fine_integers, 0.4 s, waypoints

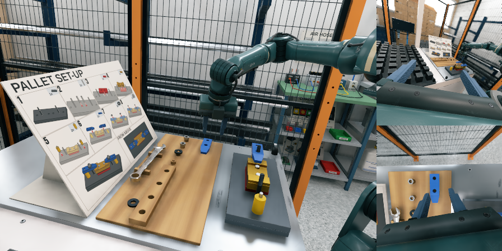R 321 -513 82, -15 -26 -95, -88 48 0, 46. L 439 278 287, 31 -95 -7, -95 -31 3, 110. Base. Camera 751 78 376, -46 -81 -37, -88 46 8
32081,-51329,8187,14627,-24662,2224,4574,43868,27805,28664,15082,-10611,13782,11000,0,0,0

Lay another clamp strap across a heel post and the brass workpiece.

32810,-53251,6261,11759,-26018,1887,4574,43859,27806,28669,15078,-10611,13783,11000,1,0,0
